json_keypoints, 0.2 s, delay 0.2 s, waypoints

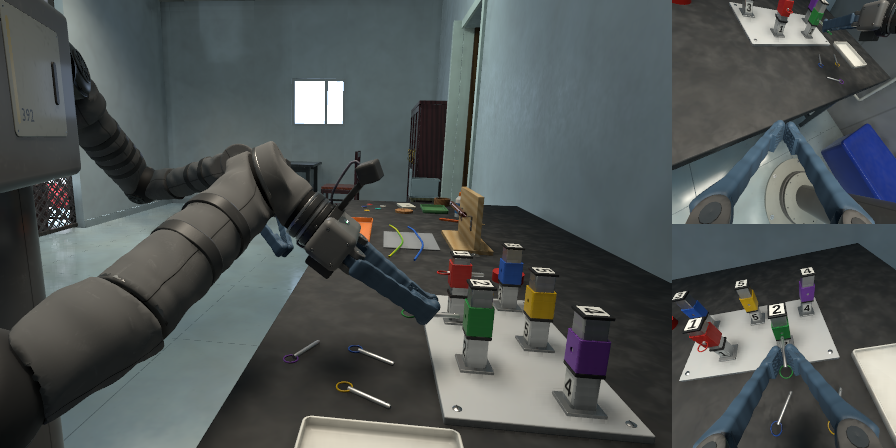R 589 -265 903, 75 -29 -59, -36 -93 0, 4. L 465 113 884, 29 -71 -64, -82 -53 22, 0. Camera 359 -707 1103, 25 95 -20, 97 -25 2
{"right": {"points": [498.9, -230.2, 974.4, 593.5, -253.9, 903.5, 584.7, -276.5, 903.5]}, "left": {"points": [429.2, 197.9, 961.2, 456.4, 107.4, 886.5, 472.7, 118.1, 882.2]}}

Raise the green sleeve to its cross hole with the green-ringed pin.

{"right": {"points": [503.1, -232.6, 974.0, 597.1, -258.3, 903.2, 589.9, -276.9, 903.2]}, "left": {"points": [429.2, 197.4, 961.1, 456.1, 107.1, 886.2, 472.4, 117.8, 881.8]}}
